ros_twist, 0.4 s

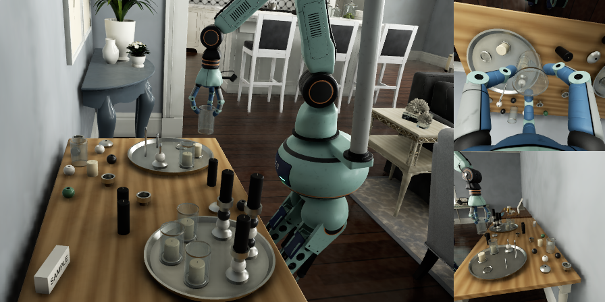R 336 -87 229, -1 1 -100, 38 92 0, 51, tips 0 -32 145, 31 16 146, -30 16 146. Base. Camera 602 1236 650, -24 -89 -39, -97 22 9

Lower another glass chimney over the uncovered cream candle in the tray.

twist: {linear: {x: 0.021, y: -0.178, z: -0.126}, angular: {x: 0.01, y: 0.00, z: 0.04}}
gripper: {position: 0.037}
thumb: {thumb_x: 0.000, thumb_y: 0.000, thumb_z: 0.000}
index: {index_x: -0.001, index_y: 0.004, index_z: 0.000}
middle: {middle_x: 0.000, middle_y: 0.000, middle_z: 0.000}
cmd_vel: {linear: {x: 0.000, y: 0.000}, angular: {z: 0.000}}
